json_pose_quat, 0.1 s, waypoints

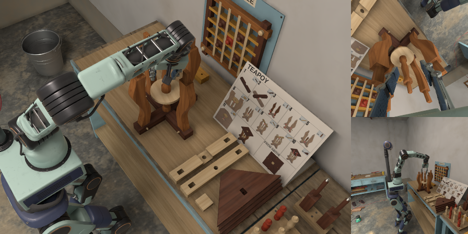R 472 -45 379, 10 39 -92, -88 47 11, 60. Base. Camera -1 -705 1247, 37 46 -81, 79 -61 1
{"arm": {"position": [0.472, -0.045, 0.379], "rotation": [0.145, -0.493, 0.845, 0.147], "gripper": 0.060}, "base": [0.000, 0.000, 0.000]}

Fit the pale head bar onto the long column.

{"arm": {"position": [0.459, -0.100, 0.311], "rotation": [0.104, -0.413, 0.896, 0.124]}}
